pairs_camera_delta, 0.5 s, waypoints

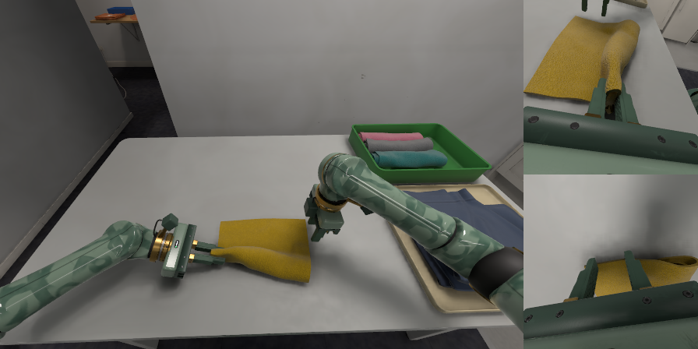R 140 146 549, -9 71 70, 0 70 -71, 40. L -102 201 506, 92 27 28, 1 71 -70, 13. Base. Head 0 45. Camera 522, 0 -71 -71

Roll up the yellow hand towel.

R: position x=+12 y=-16 z=-28 rotation rx=-4.8 ry=+1.0 rz=+16.0 grip=+5 | L: position x=+0 y=+1 z=+1 rotation rx=+0.0 ry=-0.2 rz=+0.3 grip=-7 | base forward=+0 left=+0 turn_left=+0.0 | head pan=-0.1 tilt=-0.1
